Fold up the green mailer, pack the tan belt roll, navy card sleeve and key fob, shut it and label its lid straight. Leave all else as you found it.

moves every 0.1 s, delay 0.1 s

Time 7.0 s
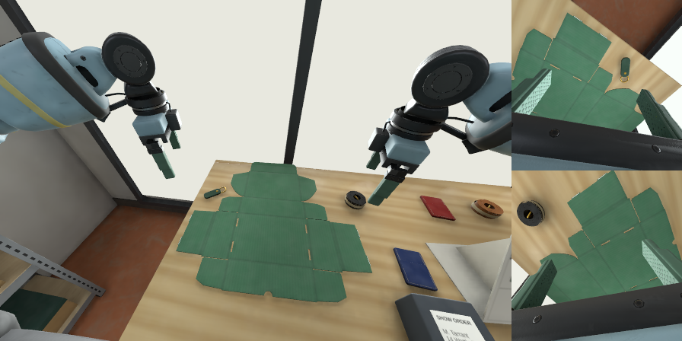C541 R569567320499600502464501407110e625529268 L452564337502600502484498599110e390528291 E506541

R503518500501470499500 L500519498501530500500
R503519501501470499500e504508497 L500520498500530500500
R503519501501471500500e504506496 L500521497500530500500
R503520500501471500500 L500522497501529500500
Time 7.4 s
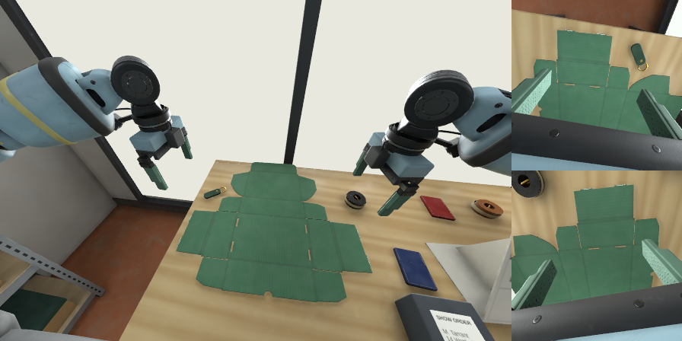C541 R570575320498600502509502400110e627534267 L452572336503600502528497596110e389533290 E506541

R503521500501470500500 L501523497501529500500
R503522500500470500500 L500524497500530500500
R503522500500470500500 L500524497500530500500e495509497
R503523501501470499500 L500524497501530500500e497508498
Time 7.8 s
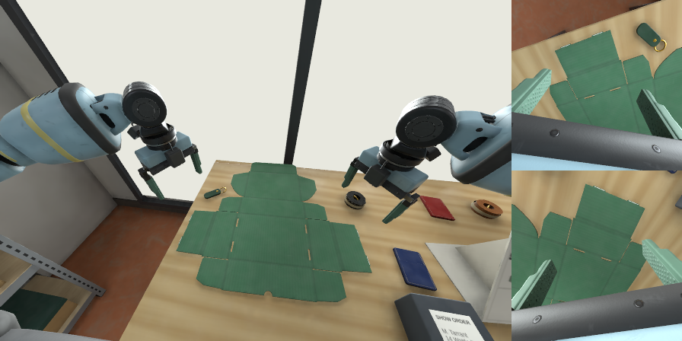C541 R572584320497600502551503414110e628539266 L452583335504600501567497574110e387539290 E506541

R503524500501470499500 L500525497501530500500e497510498
R503524500501470500500 L500526497501530499500e499515499
R503525500501471500500 L500528497500529500500
R504525501501471500500 L500527498501529500500
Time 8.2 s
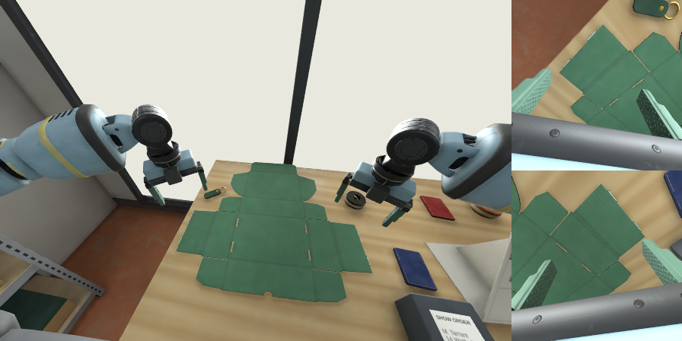C541 R573596320496600501586504449110e629544264 L452595333504600500594496533110e386545289 E506541

R504527500501470500500 L500528497501530500500
R503525500501472500500 L500527497501528500500
R502515500500483500500 L500517498500517500500
R500505501500494500500
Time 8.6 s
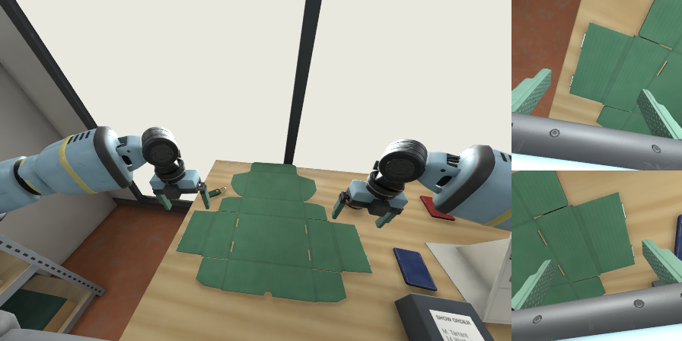C541 R574606320496600500599504485110e630548264 L452605332504600500600496495110e386549289 E506541

hold
L500500500500500500500
hold
hold
R504521493500500500490 L502522495500500500490
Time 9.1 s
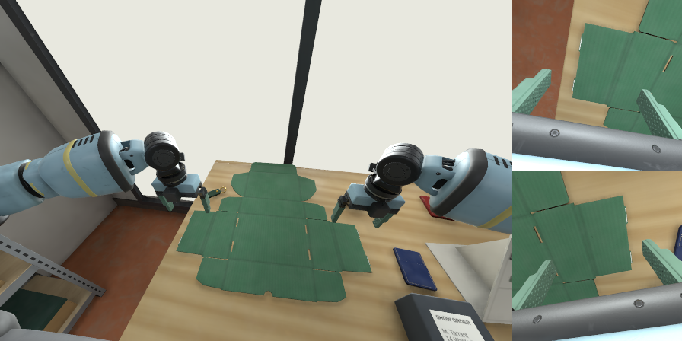C541 R574607320496600500599504490110e630549264 L452607332504600499599496490110e386550289 E506541

R507543487500500500483 L503543490500500500483
R507549486 L503549490
R504540491501501500497 L503540494501501500495e502514499
R501530495 L502531497
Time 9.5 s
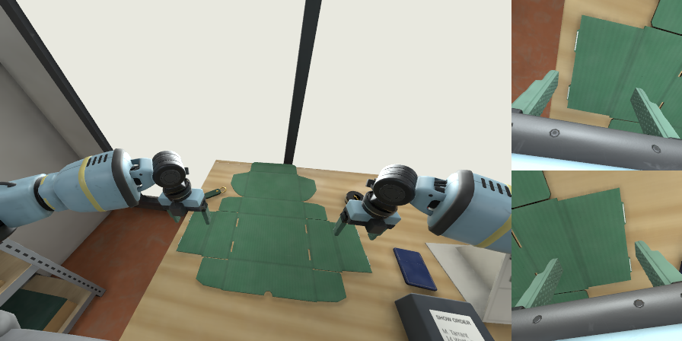C541 R577623316495600500599504490090e631557260 L453623329504600499599496490089e386557288 E506541

R500521498500500500500 L501521499
R499511500 L500511500
hold
L500503499499500499500
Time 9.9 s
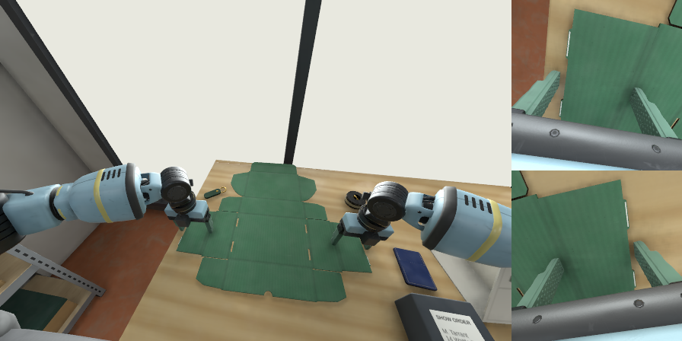C541 R577630315496600501599504490090e631559260 L453630329504600500599496489089e387559288 E506541

hold
hold
R497502501 L503502499
R494501501 L507501499
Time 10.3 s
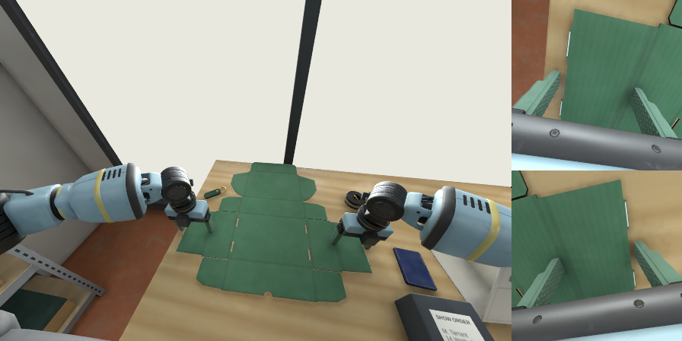C541 R577630315497600500599504490090e631559261 L453630328503600500599497489090e387559288 E506541

R491500501 L509501499
R491500501 L508500499
L505500499
R495498501 L505498499
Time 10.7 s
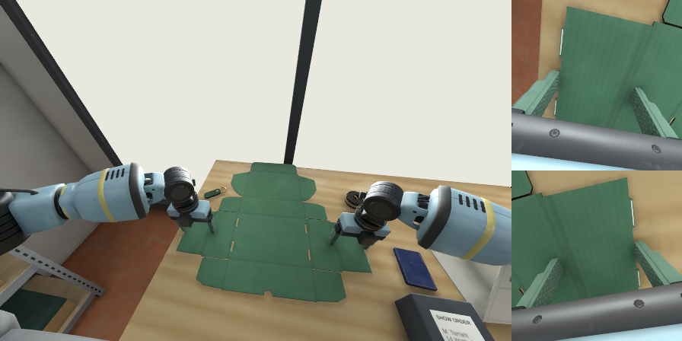C541 R575630315497600500599503489092e630559261 L455630328503600499599497490091e389559289 E506541

R495494501 L505493499
R494488501 L505488499
R492483501 L507482499
R490480501 L509479499
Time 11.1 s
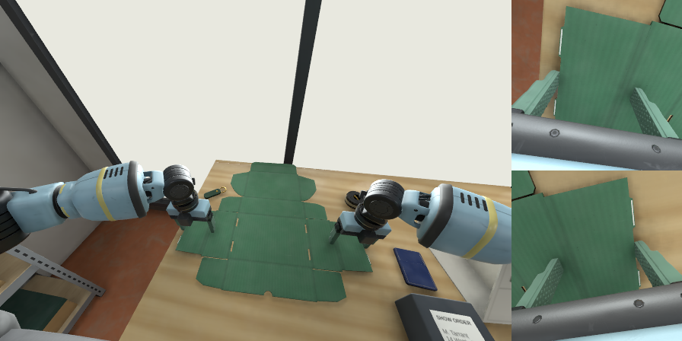C541 R575628315497600500599503489092e630558261 L455628328503600499599497490091e388559289 E506541

R487479501e498490505 L512478499
R485480501e497491506 L514480499
R483482502e495493508 L517482498
R482485502 L517485498
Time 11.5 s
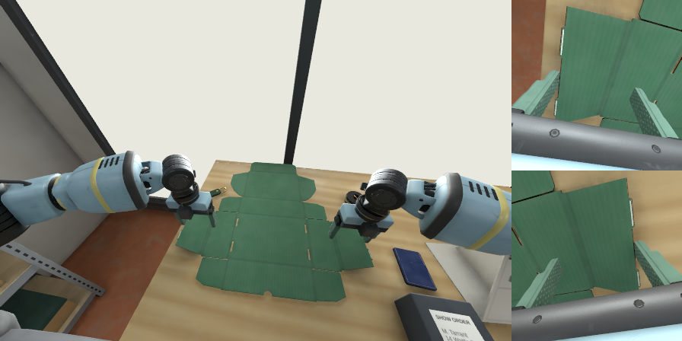C541 R572620316497600500599503489092e629555263 L458619328503600499599497490091e389556291 E506541

R486491501 L513491498
L507498499
hold
hold
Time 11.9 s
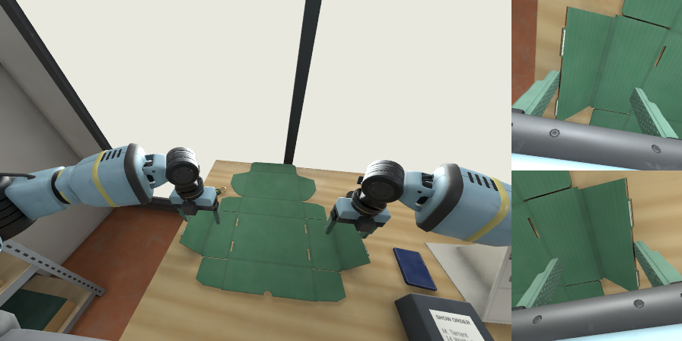C541 R568615316498600500599502489091e628553266 L462615328503600499599497490091e392554293 E506541

R516509498 L484509502
R532518497 L467518503
R526531498 L473531502e484508486
R507538499 L492537501e498511496
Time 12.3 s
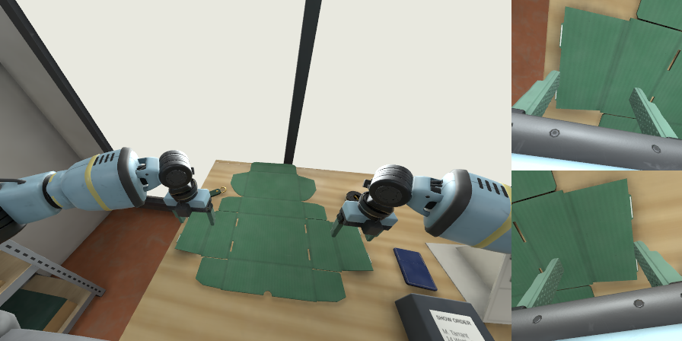C541 R575619315496600500599504490090e631554261 L455618328504600499599496489090e387555289 E506541

R495528500 L506527500
R489508501 L512508500
R490493502 L510494499
R492486500 L507486499
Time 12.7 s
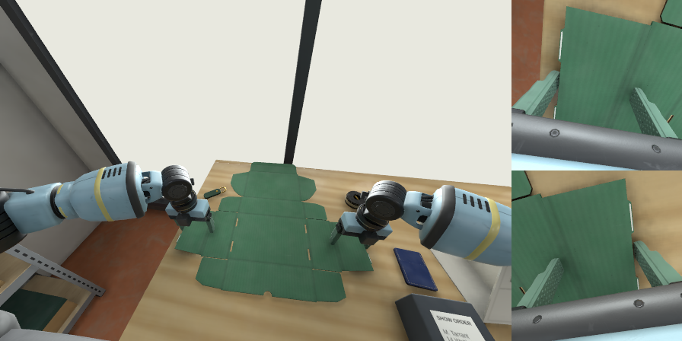C541 R575629315496600500599504490091e630558261 L456629328504600499599496489090e388559289 E506541

R489480501 L510480498
R486476501 L513476498
R483471502e494488510 L517471498
R480466502e493484512 L520466498
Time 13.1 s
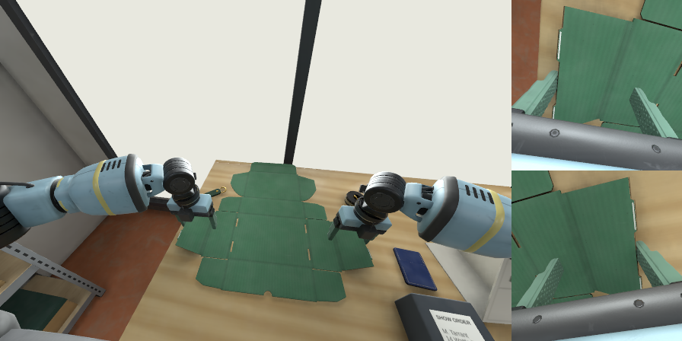C541 R571620315496600500599504489091e629555264 L459620328504600499599496489090e390555291 E506541

R477465502 L523464497500500499500
R474467502500500502493 L526466497500500498494
R471468503500500503500 L529468497500500497500
R469470503500500505483 L531471497499500495483e517488511
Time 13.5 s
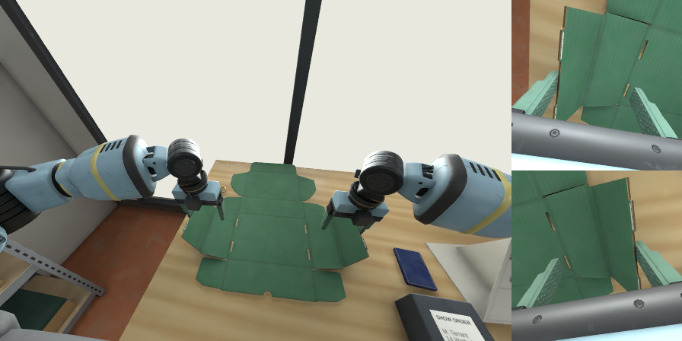C541 R561606317495600501599505489084e624549270 L469605327506600499599494490084e396550296 E506541

R467474503501500508500 L533475497499500492500e515491509
R466479504501500511480 L534480497499500489480e511496506
R471488503501500511500 L529488497499500489500
R477497503501500510479 L523496498499500490478
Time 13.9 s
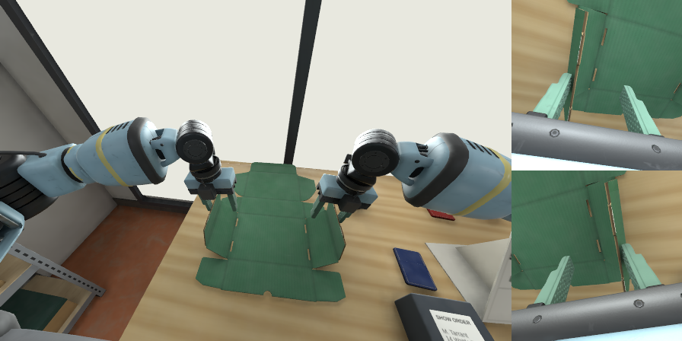C541 R547595318482598502598518490050e620548274 L483595325518598498598482490050e402548299 E506541

R475504502501500512500 L525504497499500488500
R470507503502500514489 L530508497499500486489
R466512504502500512500 L534513496499500488500
R466515504501500509500e488513508 L533515497499500491500
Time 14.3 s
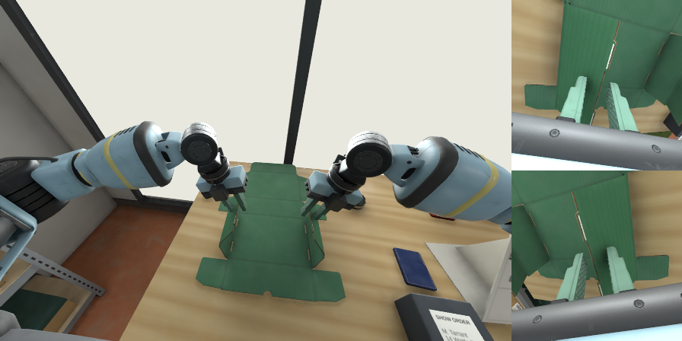C541 R537597319468595503594533490025e619552275 L493596324533594497594467490025e403552299 E506541

R479512503500500505500 L521511498499500495500
R493505501 L507505500
hold
hold
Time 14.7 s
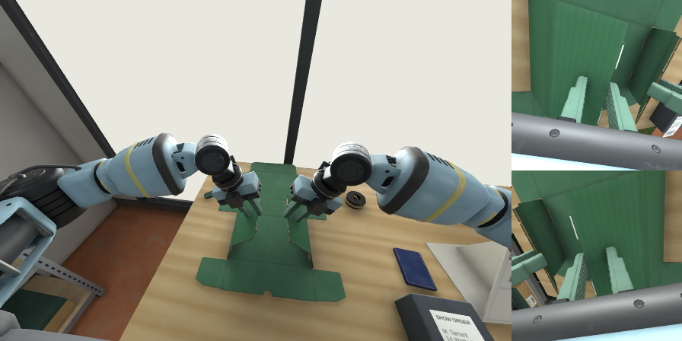C541 R528600320460591504591540490026e615556277 L503600323541591495591459490026e407557301 E506541

R519493499500500498504 L481492502500500502504
R537485497500500496509 L463484504501500504509
R547485495500500493500 L454485505501500507500e473483489
R547492494499500492510 L453492505501500508510e474485488
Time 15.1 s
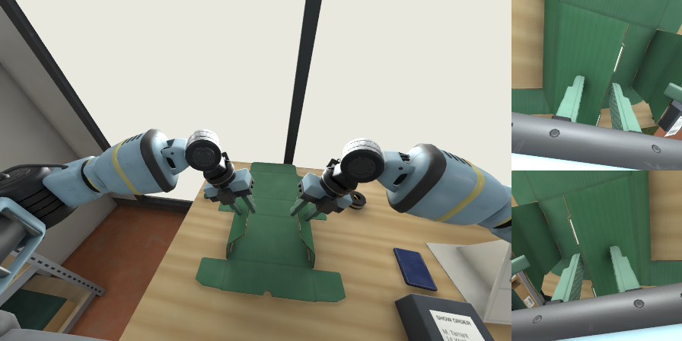C541 R537596319463593504592537490035e622552272 L493596324537593496592463490035e399553297 E506541

R549499495499500491500 L452499505501500509500e476489487
R548506493498500490515 L452506503500500510515
R542508483499500490500 L455507493501500510500
R534508472499500491506 L461508480501500509506
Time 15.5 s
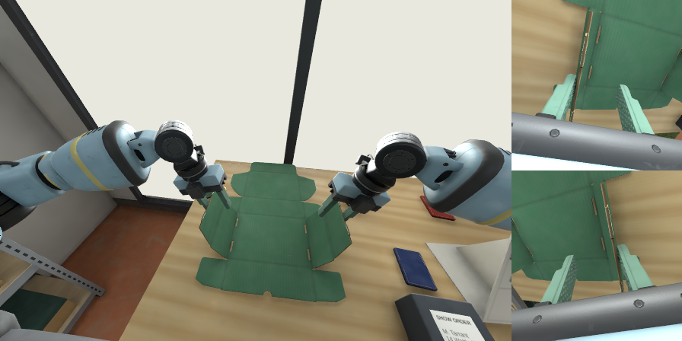C541 R558597316476597502597524490060e630550263 L472596325524597497596476490060e389550291 E506541

R515505462499500492500e514494481 L477505465501500508500
R496503457499500494505 L494504457500500506505
R486508458499500495500 L504508456500500505500
R484517461499500496505 L507516459500500504505
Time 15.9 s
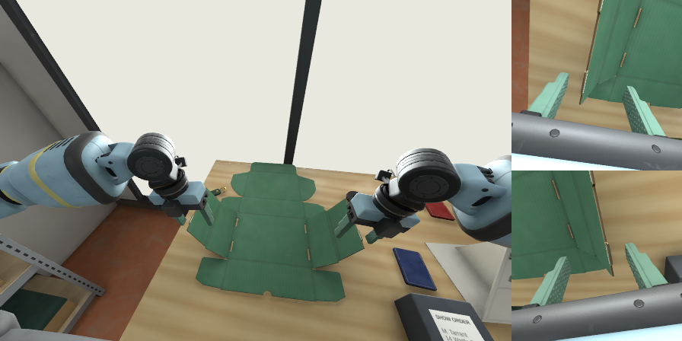C541 R563599302485599502598515490070e634549258 L464598313515599499598485490070e384549287 E506541

R485528472499500496500 L509527469500500504500
R486538484499500496505 L511538481500500505505e514516510
R487544493499500496500 L512544491500500505500e517520511
R488543498499500496500 L511543495500500504500e517520509
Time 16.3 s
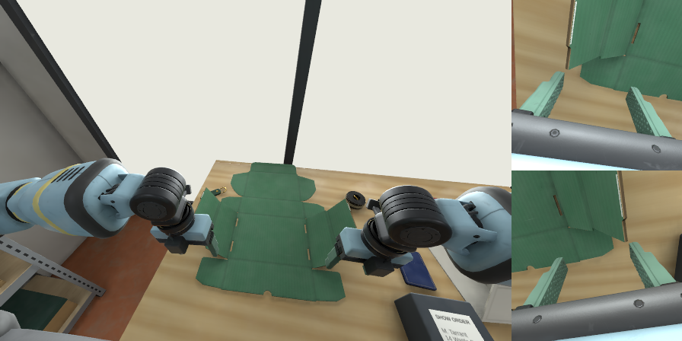C541 R556612289493600501599507489080e631556261 L469612299507600499599493490080e389557290 E506541

R493526499 L506527497
R497509499 L502509499
hold
hold
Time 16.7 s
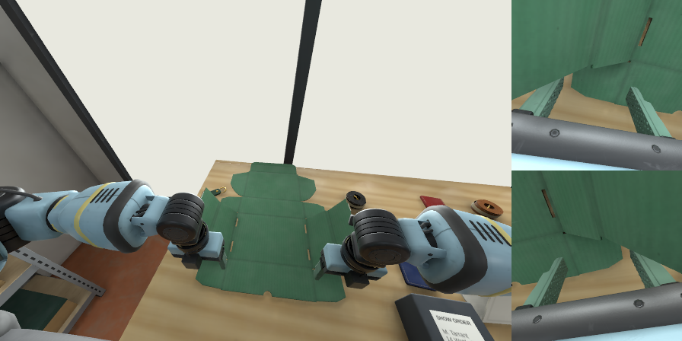C541 R553622288496600500599504489080e628560263 L471621298504600499599495490080e392560291 E506541

R500511501 L499512500
R500523500 L499523500
R499523499e498508500 L499523499
R499516500 L501516500
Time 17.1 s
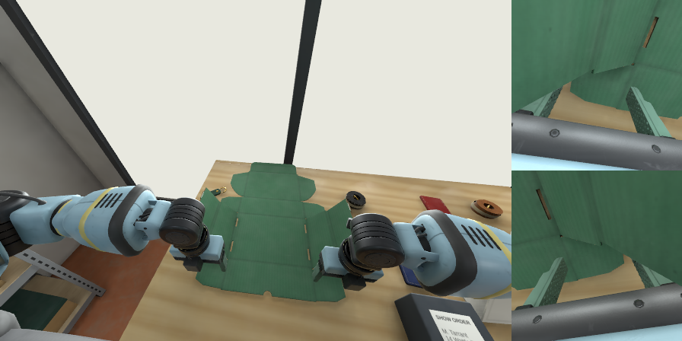C541 R553628288495600500599505489080e628563263 L471627297505600499599495490080e392563290 E506541

R499508501501500501500 L501509500500500499500
hold
hold
R496503500 L504502500
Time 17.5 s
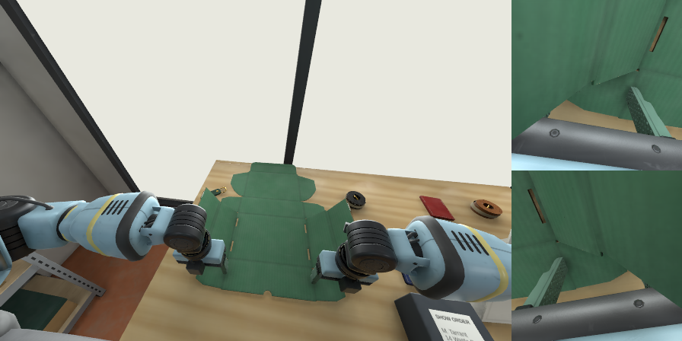C541 R553630289496600501599504489079e627563263 L471630298505600499599495490080e392564291 E506541

R493501500 L507500500
R491501501 L509500499
R491500501 L507500499
L504499499500501499500
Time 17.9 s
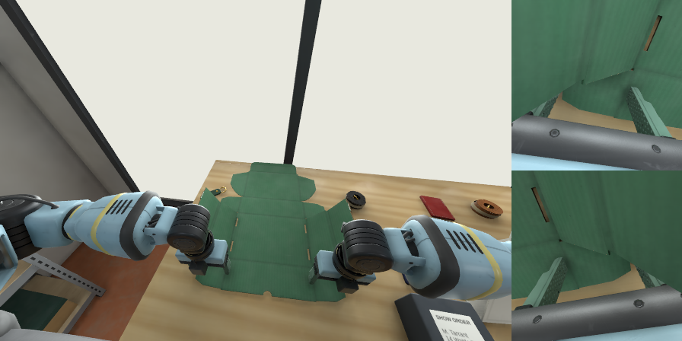C541 R552630289496600500599504489081e626564264 L473630297504600499599496490080e394565291 E506541

R494498500 L504497500
R494494500 L505493500
R494489500 L506488499
R493484501 L507483498
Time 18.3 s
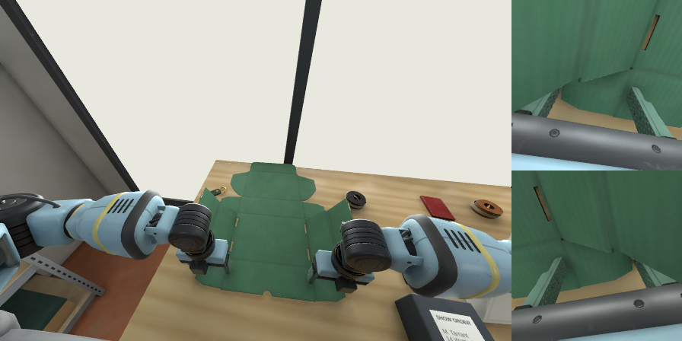C541 R551629289497600500599503489081e626563265 L473628297503600499599497490082e394564292 E506541

R491480501 L509480498
R488479501 L512480499
R486482501 L513482499
R489490501 L510490499
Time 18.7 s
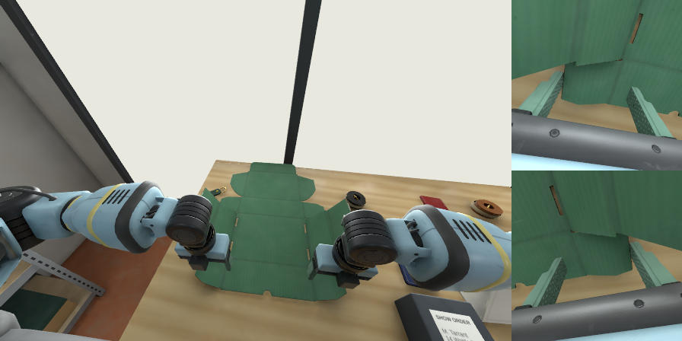C541 R549622289497600500599503489081e625561267 L475621297503600499599497490081e396561294 E506541

R493497500 L506497499
hold
R496501500
R498502500 L501502500
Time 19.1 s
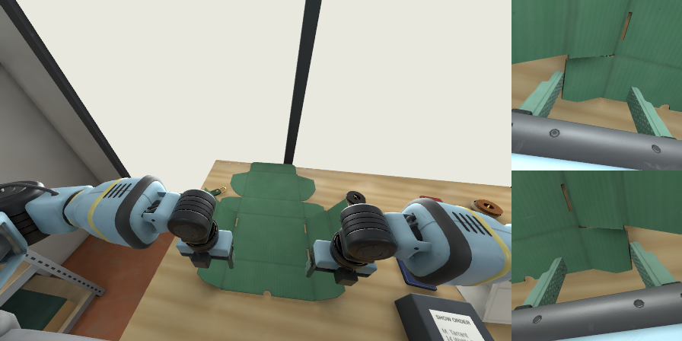C541 R548619289497600500599503489081e624560269 L476618297503600499599497490081e397560295 E506541

R510506499 L490506501
R520512498 L479512502
R517522498 L483522502
R505529499 L495529500
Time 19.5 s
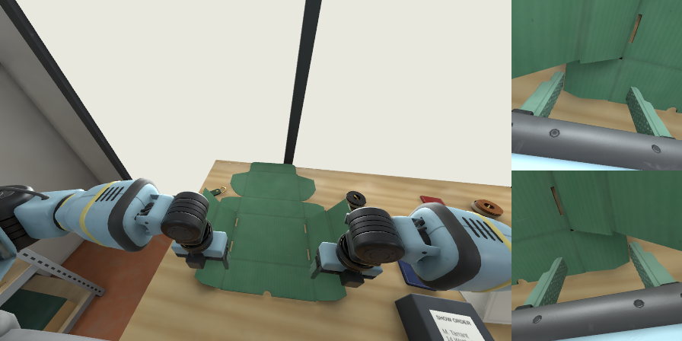C541 R552621289495600500599505489080e627560264 L472621297505600499599495489080e392561291 E506541

R494521500500500500500 L506521500
R489507501500500499500 L511507499500500501500e512502508
R489495501 L510494499
R493488501e495492509 L507487499
